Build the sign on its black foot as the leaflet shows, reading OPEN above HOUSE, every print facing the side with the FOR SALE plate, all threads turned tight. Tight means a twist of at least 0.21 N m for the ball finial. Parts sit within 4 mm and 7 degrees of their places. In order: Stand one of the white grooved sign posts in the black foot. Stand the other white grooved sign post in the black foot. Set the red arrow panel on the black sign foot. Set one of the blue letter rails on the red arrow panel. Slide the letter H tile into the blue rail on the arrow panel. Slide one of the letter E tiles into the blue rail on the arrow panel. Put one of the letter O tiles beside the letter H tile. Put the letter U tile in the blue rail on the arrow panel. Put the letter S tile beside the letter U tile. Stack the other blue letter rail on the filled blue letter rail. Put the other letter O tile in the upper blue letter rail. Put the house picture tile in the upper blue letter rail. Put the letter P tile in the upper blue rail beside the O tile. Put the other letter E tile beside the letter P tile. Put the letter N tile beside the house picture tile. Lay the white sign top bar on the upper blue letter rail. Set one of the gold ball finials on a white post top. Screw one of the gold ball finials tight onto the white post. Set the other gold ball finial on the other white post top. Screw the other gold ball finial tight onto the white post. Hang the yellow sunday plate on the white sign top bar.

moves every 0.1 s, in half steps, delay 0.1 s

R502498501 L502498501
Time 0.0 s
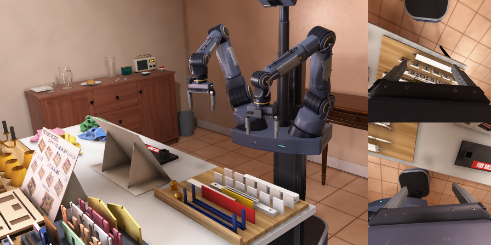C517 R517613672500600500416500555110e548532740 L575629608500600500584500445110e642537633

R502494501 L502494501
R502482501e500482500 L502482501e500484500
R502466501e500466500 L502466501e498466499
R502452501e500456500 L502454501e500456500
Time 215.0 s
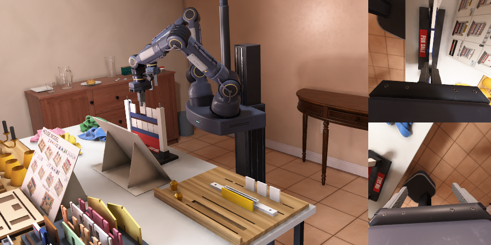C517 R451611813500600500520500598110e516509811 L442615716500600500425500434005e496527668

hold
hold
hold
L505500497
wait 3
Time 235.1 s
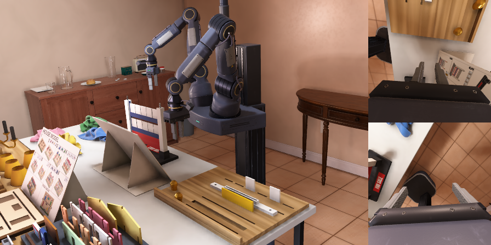C517 R451611812500600500520500598110e516509811 L491635628500600500423500437026e543518639

L573526422500502500500
L571524423
L573526422
L574526424e529518474
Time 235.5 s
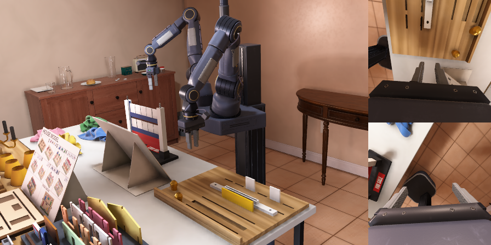C517 R451611812500600500520500598110e516509811 L507641611500600501422500437026e549521635

L575526421
L571526423498502501500
L571526423
L572526425e535534469
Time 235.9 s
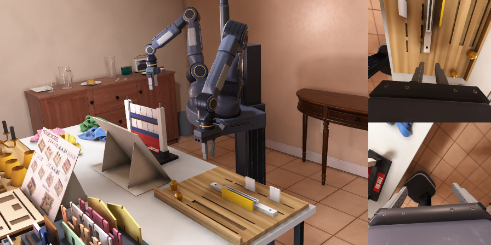C517 R451611812500600500520500598110e516509811 L522647594500600500421500438026e555526629

L570526426e545540465
L572528425e551546464
L570534428e544550464
L564542431500502500500e544558464
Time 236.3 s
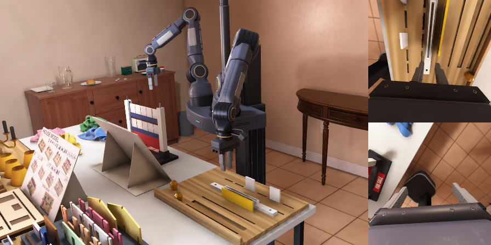C517 R451611812500600500520500598110e516509811 L538654577500600500421500438026e565536621

L552548445e538560465
L535554464e523554471
L517546481
L506534494
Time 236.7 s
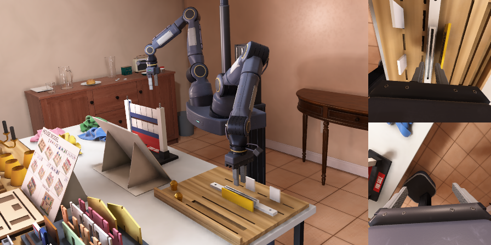C517 R451611812500600500520500598110e516509811 L546665568500600501421500439026e570548614

L501516502
hold
L501500502
hold
L501498502
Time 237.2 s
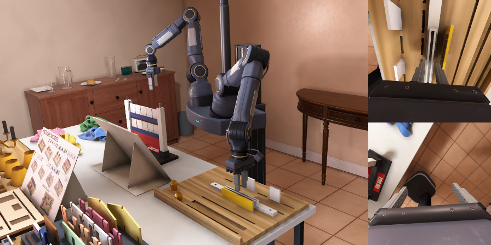C517 R451611812500600500520500598110e516509811 L546667568500600500421500439026e570550613

hold
hold
L498498505
hold
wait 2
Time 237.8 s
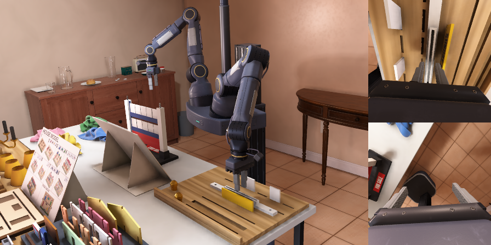C517 R451611812500600500520500598110e516509811 L545667569500600500421500439026e570549614

L501504502
L498514501
L498526501
L499532503
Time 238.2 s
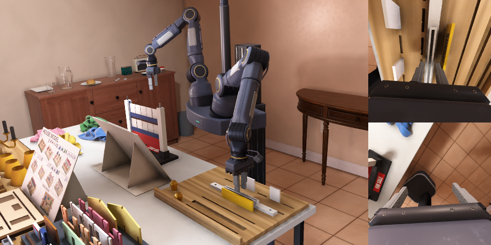C517 R451611812500600500520500598110e516509811 L545670569500600501421500439026e570551612

L499528503
L500518500
L501508502
hold
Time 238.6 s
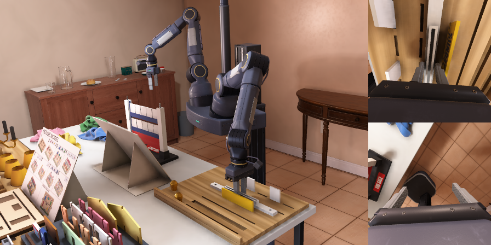C517 R451611812500600500520500598110e516509811 L545675569500600501421500439026e569555611

L501498502
L501498502499500498474
hold
hold
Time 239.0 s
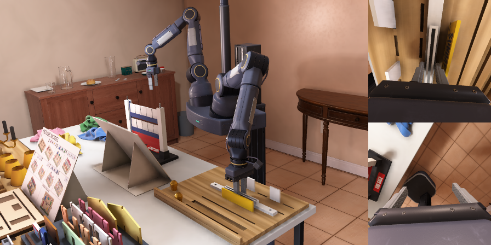C517 R451611812500600500520500598110e516509811 L545675569501600500421501439022e569555611

hold
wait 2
L500496500
L500488500
L501476502
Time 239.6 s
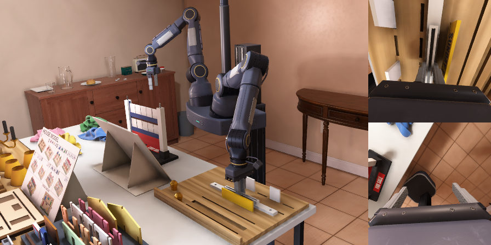C517 R451611812500600500520500598110e516509811 L545675569501600500421501439015e569554611

L497454506
L487436514
L465430531
L444434550
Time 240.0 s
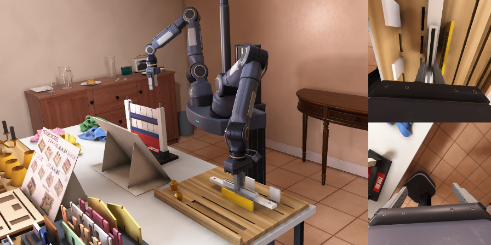C517 R451611812500600500520500598110e516509811 L543664571501600500421500439015e568544616

L432442562
L426448565501498502500
L423454567
L421458568
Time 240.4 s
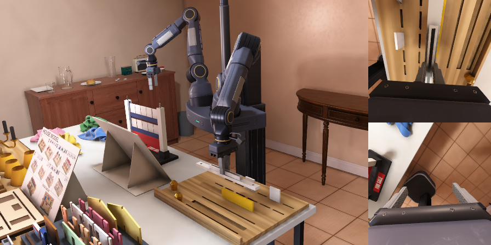C517 R451611812500600500520500598110e516509811 L528652584500600500422500438015e561533623

L420458570
L424458569
L422456569500498500500
L425458570
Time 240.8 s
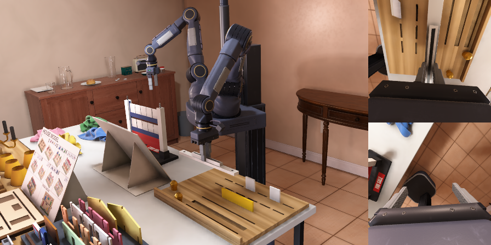C517 R451611812500600500520500598110e516509811 L511644598500600500422500438015e554526629

L428458571
L429458573
L429456577
L433458577
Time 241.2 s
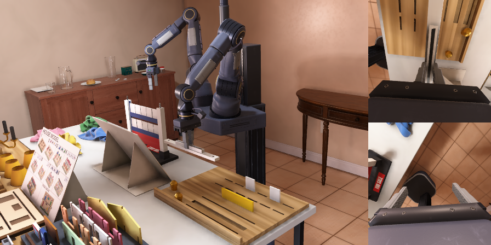C517 R451611812500600500520500598110e516509811 L494634614500600500422500437015e548522634

L436458578503498501500
L438458581e478494510
L440456585e475496509
L444458584500500500500e472496511
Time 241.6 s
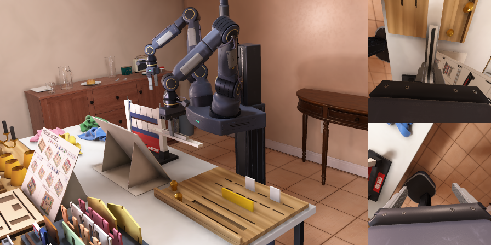C517 R451611812500600500520500598110e516509811 L480626631500600500423500436015e542520636

L446456588e467496512
L449458589500498500500
L450458590
L455458590
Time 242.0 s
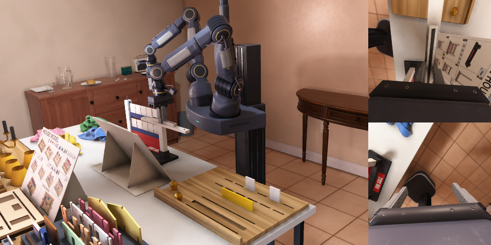C517 R451611813500600500520500598110e516508811 L469617650501600500423500436015e535520639

L458456595
L461458593501498502500
L464458594
L463458597
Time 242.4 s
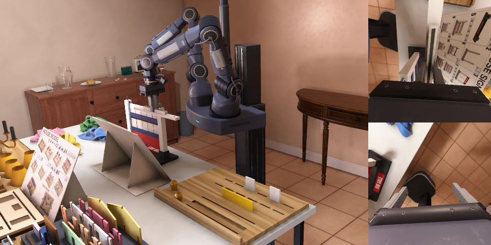C517 R451611813500600500520500598110e516508811 L459608671500600500424500435015e525519644

L463458597
L465458596
L467460595500498500500e443512537
L466462593
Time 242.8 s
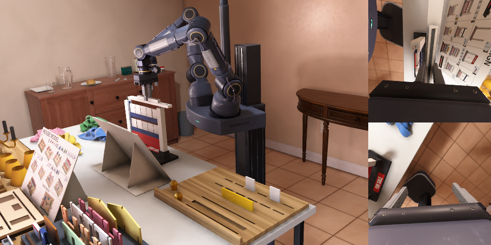C517 R451611813500600500520500598110e516508811 L451599692500600500424500435015e513521652

L466470590
L468480585
L476506567
L486528545
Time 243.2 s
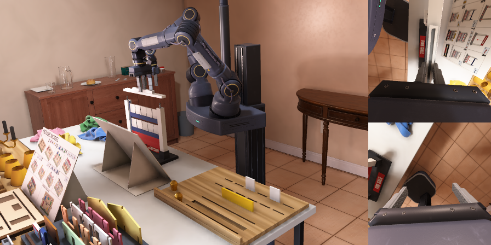C517 R451611813500600500520500598110e516509811 L443593711501600500425500434015e502524663

L495532519
L500524504
L503512498
hold
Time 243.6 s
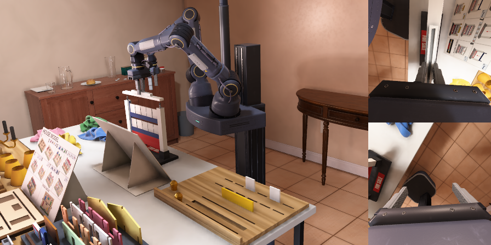C517 R451611813500600500520500598110e516509811 L442600715500600500425500434015e499526664

hold
hold
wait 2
L504500495
hold
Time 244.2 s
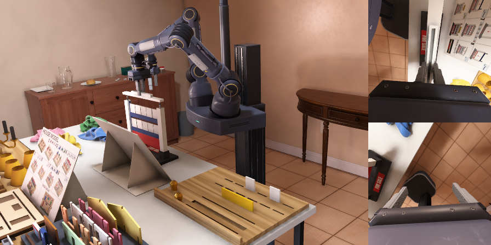C517 R451611813500600500520500598110e516509811 L442600715500600500425500434015e499526664

hold
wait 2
L503502498
L503506498e502498503
L503510498e500498504
